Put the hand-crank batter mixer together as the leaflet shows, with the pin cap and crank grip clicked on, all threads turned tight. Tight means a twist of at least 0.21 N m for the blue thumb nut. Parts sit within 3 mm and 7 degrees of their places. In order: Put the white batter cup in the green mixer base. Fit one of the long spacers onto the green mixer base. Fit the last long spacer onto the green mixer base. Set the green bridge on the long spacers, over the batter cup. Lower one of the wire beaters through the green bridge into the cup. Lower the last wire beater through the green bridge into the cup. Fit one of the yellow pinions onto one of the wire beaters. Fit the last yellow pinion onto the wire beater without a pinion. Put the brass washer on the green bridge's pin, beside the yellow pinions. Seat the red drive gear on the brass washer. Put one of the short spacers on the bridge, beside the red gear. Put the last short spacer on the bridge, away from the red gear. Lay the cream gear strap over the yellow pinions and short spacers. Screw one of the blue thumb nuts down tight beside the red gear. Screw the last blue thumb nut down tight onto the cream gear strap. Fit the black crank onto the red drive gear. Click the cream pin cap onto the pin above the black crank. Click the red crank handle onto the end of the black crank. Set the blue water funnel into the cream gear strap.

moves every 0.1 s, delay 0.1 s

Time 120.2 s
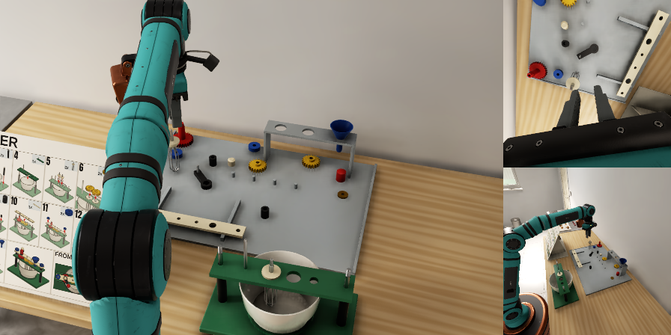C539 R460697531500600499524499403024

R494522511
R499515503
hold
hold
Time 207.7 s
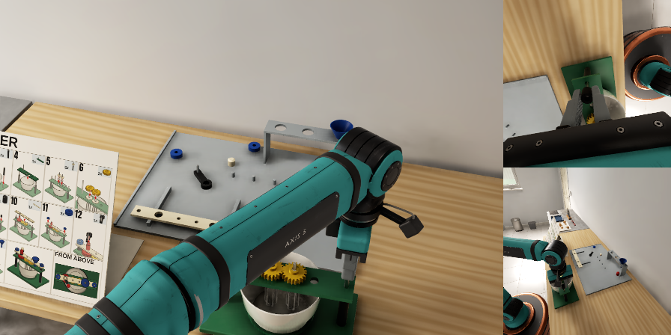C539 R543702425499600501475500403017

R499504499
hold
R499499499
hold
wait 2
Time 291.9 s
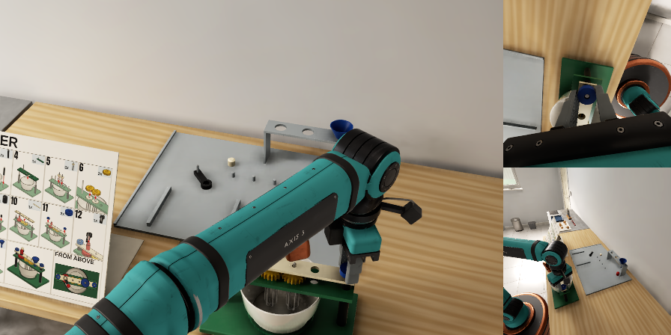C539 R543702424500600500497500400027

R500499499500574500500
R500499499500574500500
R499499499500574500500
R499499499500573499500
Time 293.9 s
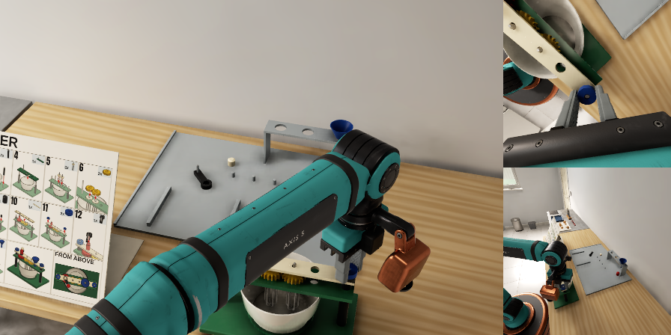C539 R543703424500600500579500561027

R499499499500573501500
R499499499500573501500
R499499499500570501500
R499499499500551500500
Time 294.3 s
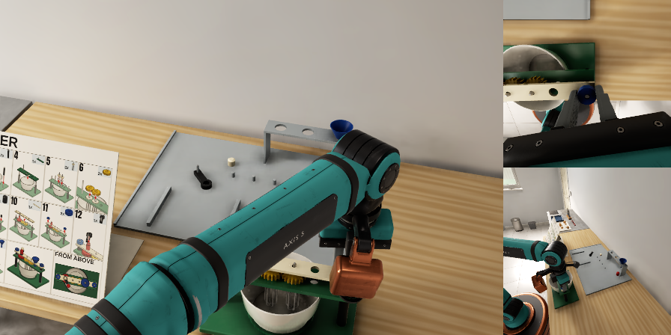C539 R543703424500600500599500485027

R499499499500525500510
R499499499500487500500
R499499499500457500500
R499499500500437500500
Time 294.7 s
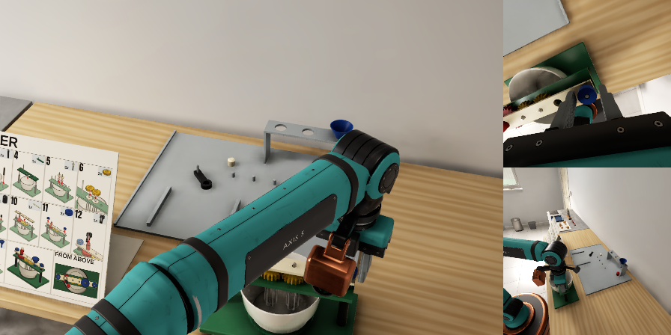C539 R543703424500600500595500469037

R499499500500429500500
R499499499500427500500
R500499499500427500500
R500499499500427500500
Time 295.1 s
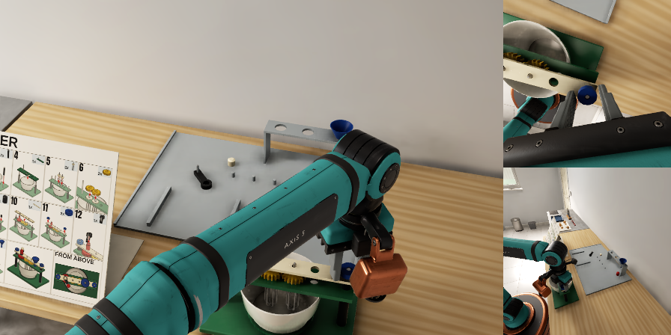C539 R543703424500600500593500538037

R500499499500427499500
R499499499500426499500
R499499499500426499500
R499499499500427500500
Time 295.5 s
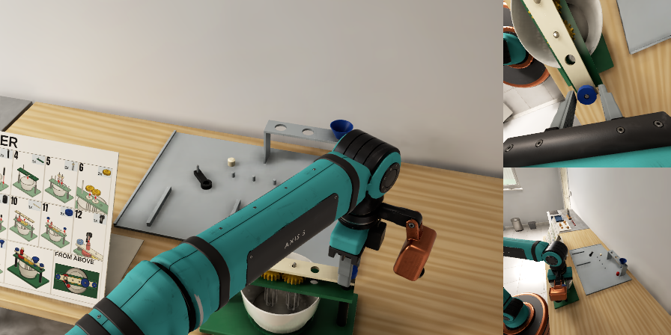C539 R543703424500600500525500597037

R499499499500427500500
R499499499500427500500
R499498499501427500500
R499498499501427500500
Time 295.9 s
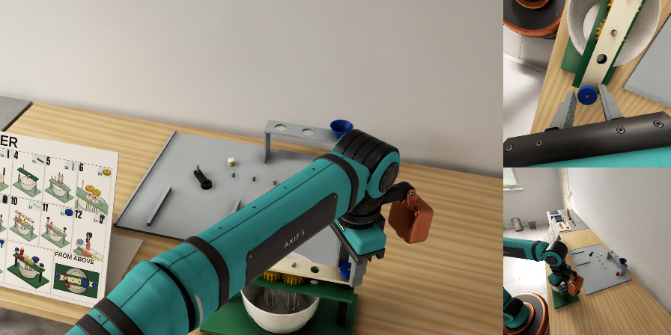C539 R543703424500600499456501590037

R499499499500427500500
R499499499500426500500
R499499500500426500500
R500499500500426500500
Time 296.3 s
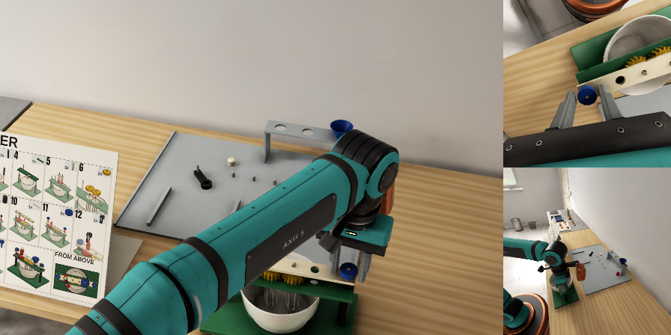C539 R543703424500600500404500528037

R500499499500427500500
R499499499500427500500
R499499499500427501500
R499499499500427501500
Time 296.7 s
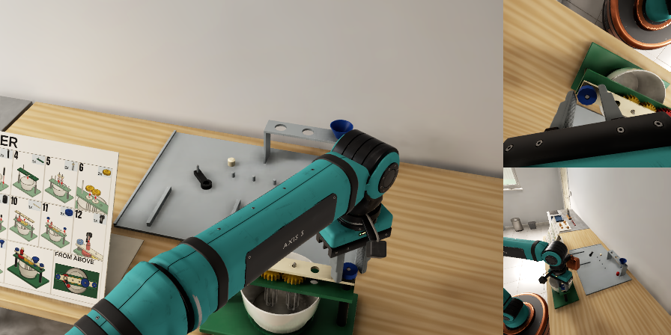C539 R543703424500600500420500440037

R500499499500427500500
R499499499500427500500
R499499499500427500500
R499499500500426500500
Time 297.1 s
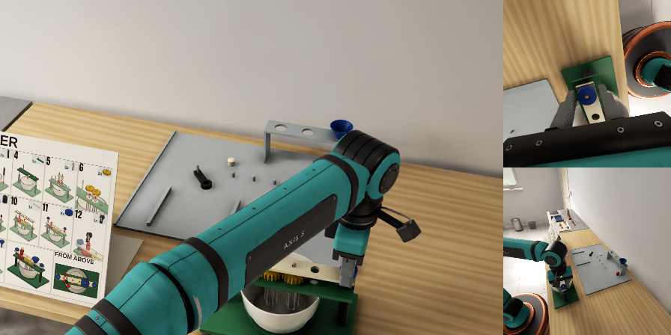C539 R543703424500600500479500402037

R500499500500430500500
R499499499500449500500
R499499499
hold
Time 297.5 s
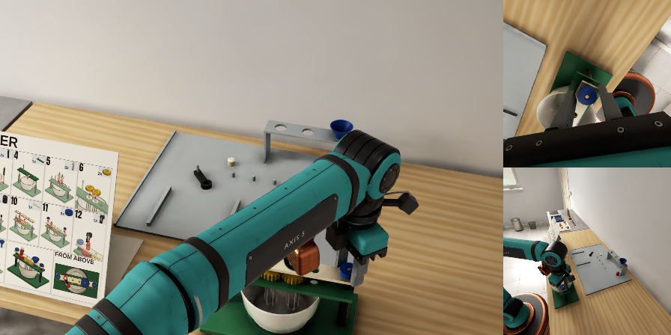C539 R543703424500600500550501413037

hold
hold
hold
R499498499500523500487
R499499499500545500500
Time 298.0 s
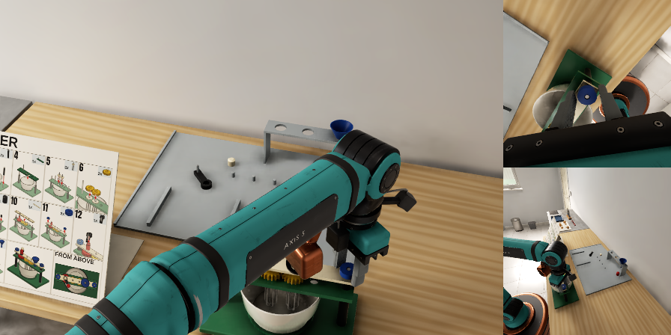C539 R543703424500600500551500414037

R500499499500565500500
R499499499500571500500
R499499499500573500500
R499499499500573500500
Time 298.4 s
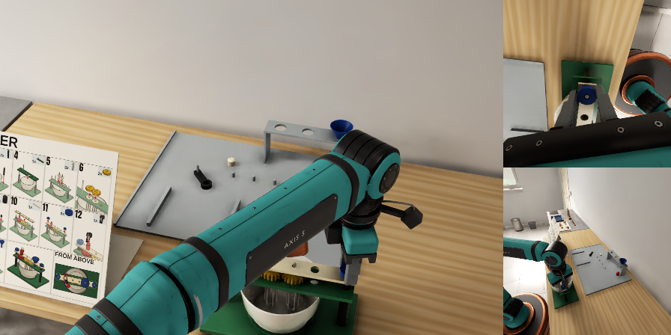C539 R543703424500600500486500401028

R499499499500574500500
R499499499500574500500
R499499499500574500500
R499499499500573500500
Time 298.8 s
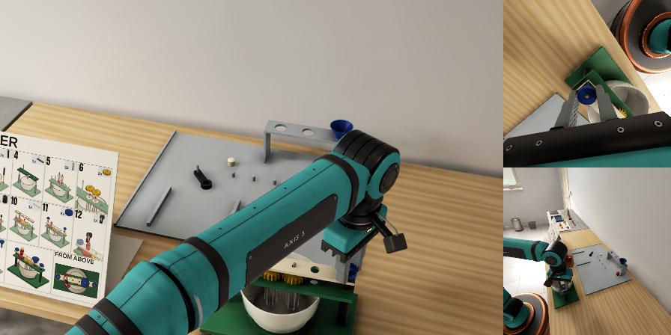C539 R543703424500600500424500435028

R499499499500573500500
R499499499500573500500
R499499499500573500500
R499499499499573500500
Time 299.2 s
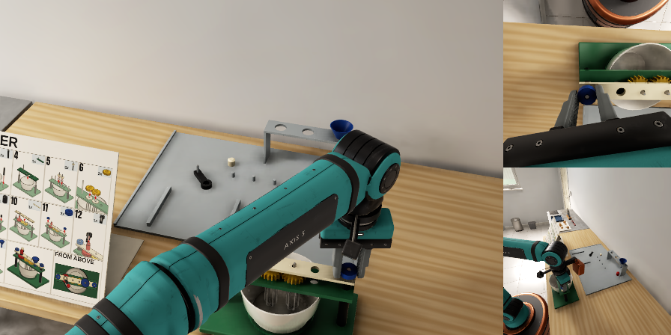C539 R543703424500600500402500521028

R499499499499574500500
R499499499499574500500
R499499499500574499500
R499499499500573499500
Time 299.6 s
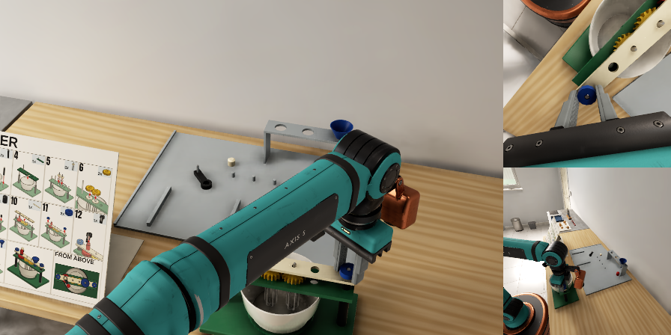C539 R543703424499600500449500586028

R499499499500573499500
R499499499500573500500
R500499499500573500500
R500499499500573500500
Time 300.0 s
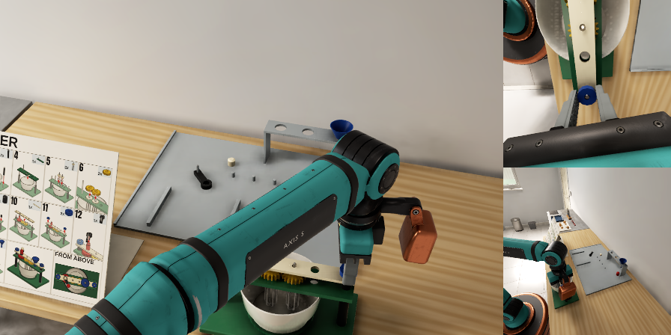C539 R543703424500600500518500598028

R500499499499574500500
R500499499500574501500
R499499499500574501500
R499499499500573500500
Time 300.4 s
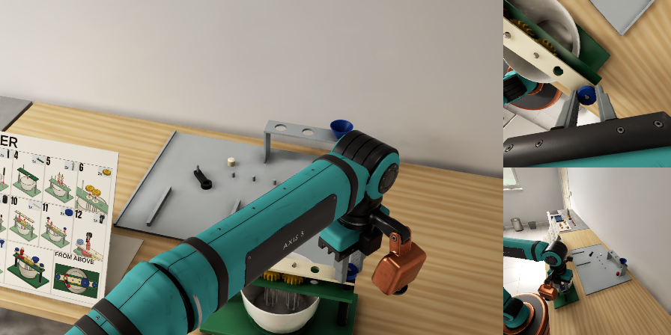C539 R543703425500600500590500544027

R499499499499573500500
R499499499499569500500
R499499499500551501500
R499499499500525500510
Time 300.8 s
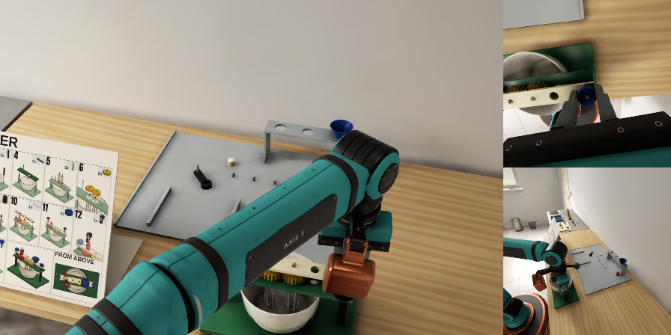C539 R543703425500600500597500475027

R499499499500488500500
R499499499500458500500
R499499499500438500500
R499499499500431500500
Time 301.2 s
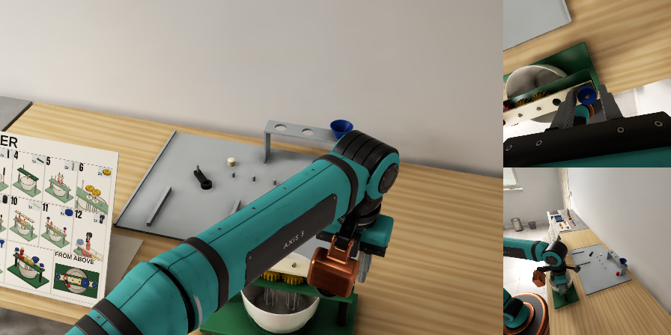C539 R543703424500600500595500469037

R499499499500429500500
R499499499500428500500
R500499499500428500500
R500499499500428500500
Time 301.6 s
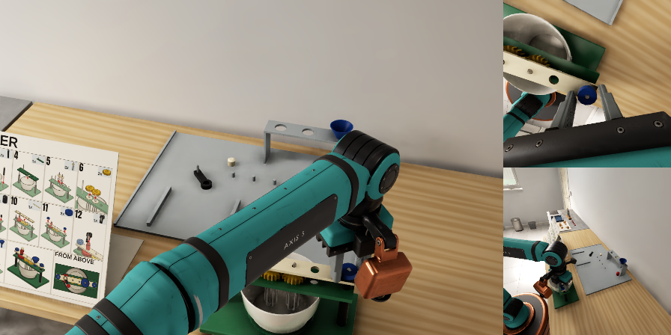C539 R543703424500600500584500554037

R499499499500428500500
R499499499500428500500
R499499499501428500500
R499498499501428500500
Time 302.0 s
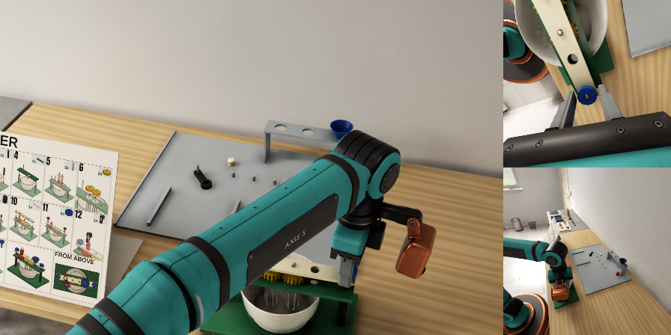C539 R543703424500600499519501598037

R499498499501428500500
R499498499500429500500
R499499499500429500500
R499499499500429500500
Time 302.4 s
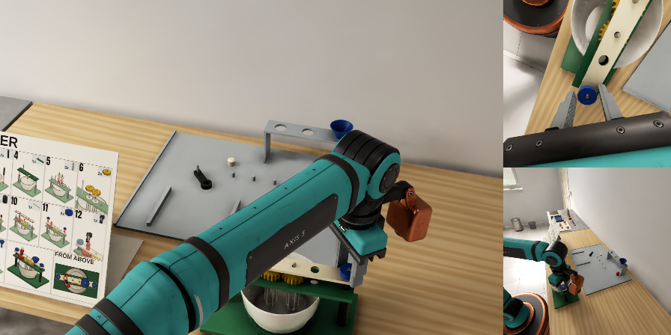C539 R543703424500600500451500587037

R499499499501428500500
R500499499501428500500
R500499500501428500500
R500499500500428500500
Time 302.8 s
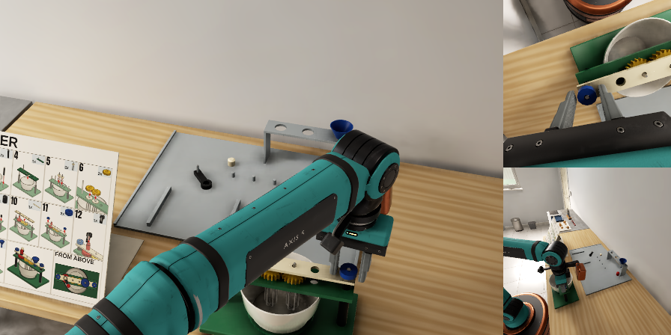C539 R543703424500600500401500516037

R499499500500428500500
R499499499500428500500
R499499499500428500500
R499499499500428500500
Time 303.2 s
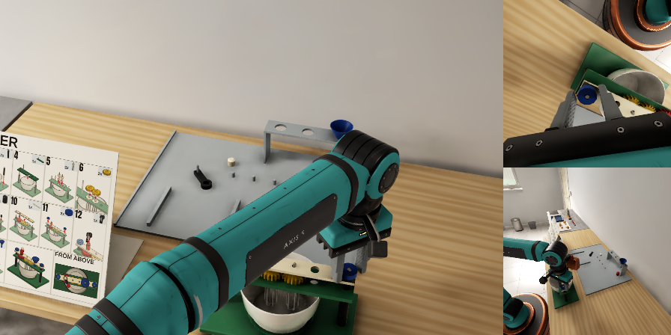C539 R543703424500600500415500448037

R499499499500428500500
R499499499500432500500
R500499499500451500500
R500499499500473500500
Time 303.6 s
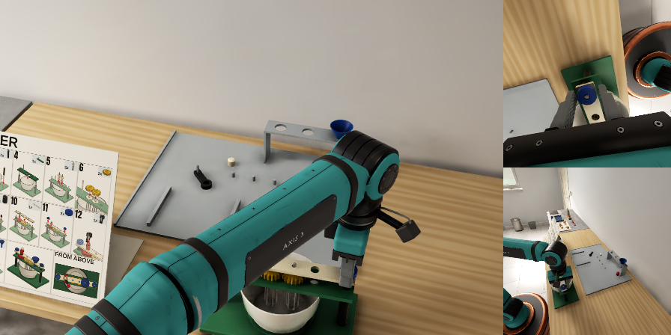C539 R543703424500600500487500401037

hold
hold
hold
R499499499500500500463
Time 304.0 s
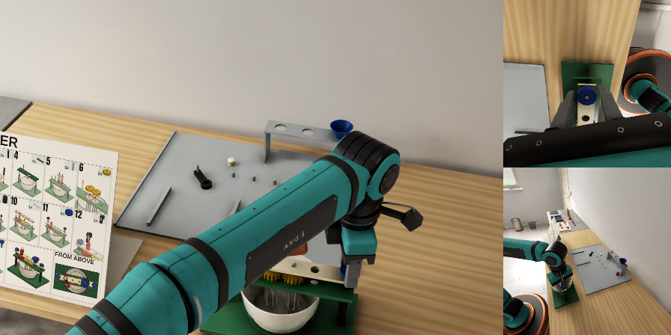C539 R543703424500600500502500400037

hold
hold
R499499499
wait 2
R499499499500522500500
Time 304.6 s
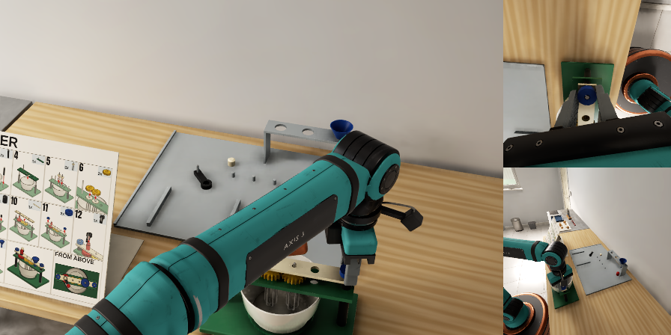C539 R543703424500600500502500400029

R499499499500543500500
R499499499500561500500
R499499499500567500500
R499499499500568500500
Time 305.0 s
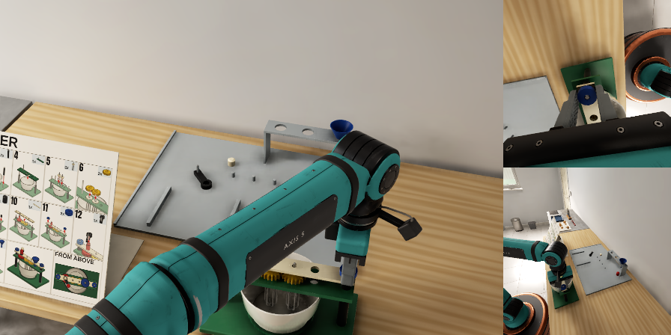C539 R543703424500600500467500406029

R499499499500569500500
R499499499500569500500
R499499499500569500500
R499499499500569500500
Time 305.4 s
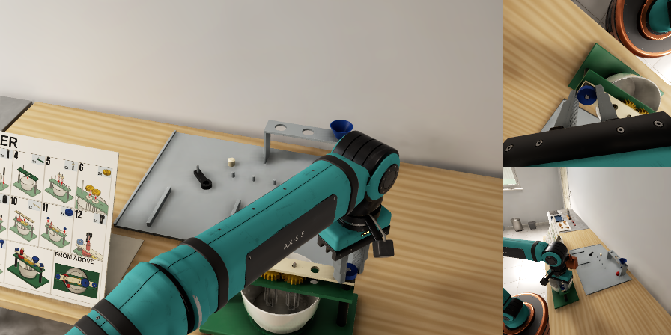C539 R543703424500600500407500464029

R499499499500568500500
R499499500500568500500
R499499500500569500500
R499499500500569500500
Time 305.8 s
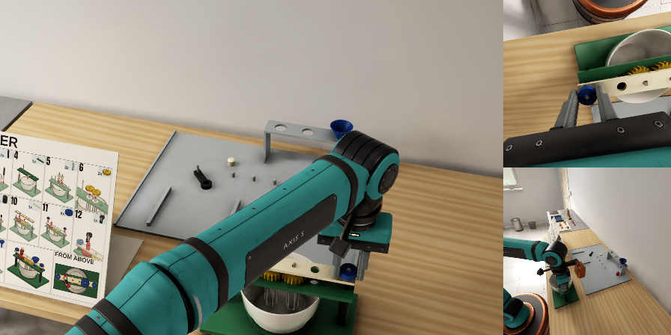C539 R543703424500600500405500530029

R499499499500567500500
R499499499500559500500
R500499499500550500500
R500499499500542500500
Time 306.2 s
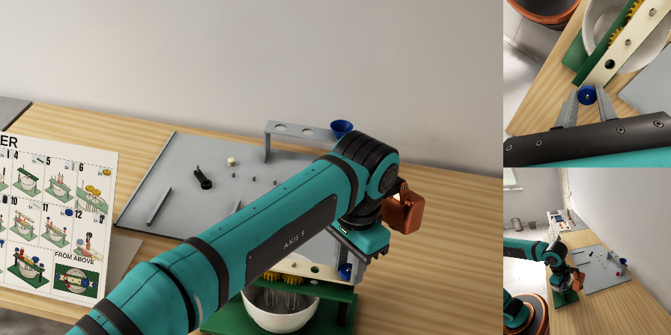C539 R543703424500600500450500587029

R500499499500536500500
R500499499500526500500
hold
hold
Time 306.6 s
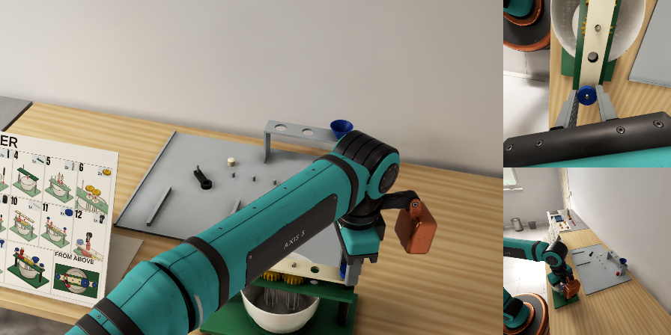C539 R543703424500600499494501600029

hold
hold
R500499499501510500500
R500499499501520500500
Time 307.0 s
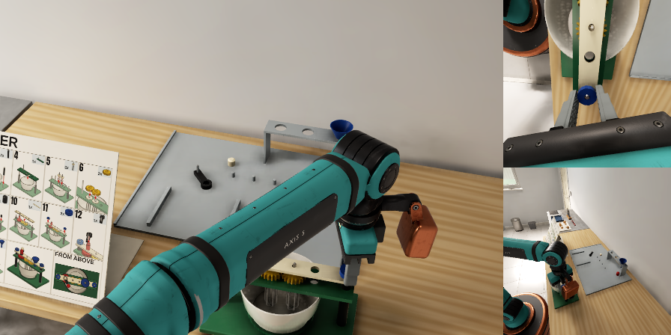C539 R543703424500600499498501600029

R500499499501528500500
R500499499500531499500
R500499499500531499500
R500499499500530499500
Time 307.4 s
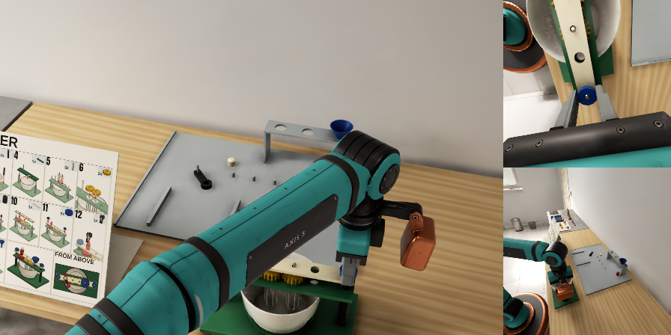C539 R543703424500600500530500595029

R500499499500522500500
R500499499500513500500
hold
hold
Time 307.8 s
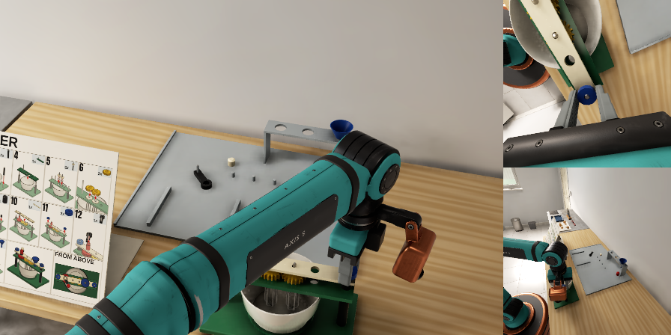C539 R543703424500600500547500588029

hold
R499499499500510500500
R499499499500518500500
R499499499500518500500
hold
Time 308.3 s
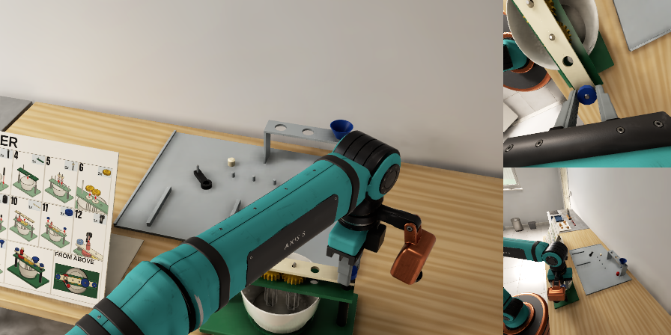C539 R543703424500600500554500584029

hold
hold
hold
R499499499500510500500
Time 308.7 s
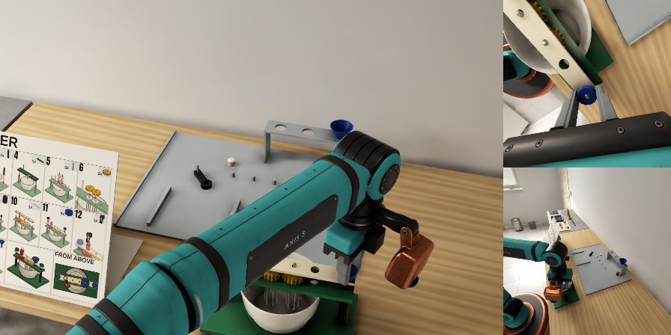C539 R543703424500600500561500579029

R499499499500517500500
R499499499500517500500
R499499499500511500500
hold
